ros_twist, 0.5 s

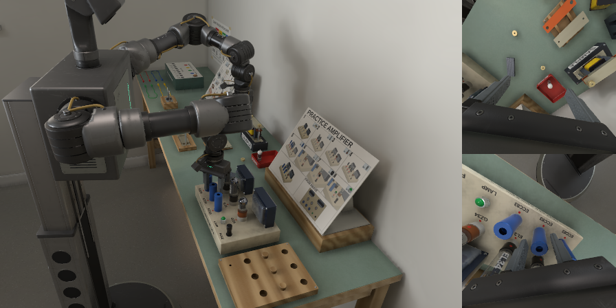R 402 40 107, 0 0 -100, -84 54 0, 46. L 532 385 223, 0 0 -100, 67 74 0, 110. Base. Camera 353 -997 871, 9 85 -51, 100 -8 3

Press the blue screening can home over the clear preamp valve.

right_twist: {linear: {x: -0.007, y: -0.018, z: 0.143}, angular: {x: 0.00, y: 0.00, z: 0.01}}
right_gripper: {position: 0.086}
left_twist: {linear: {x: 0.000, y: 0.000, z: 0.000}, angular: {x: 0.00, y: 0.00, z: 0.00}}
left_gripper: {position: 0.110}
cmd_vel: {linear: {x: 0.000, y: 0.000}, angular: {z: 0.000}}
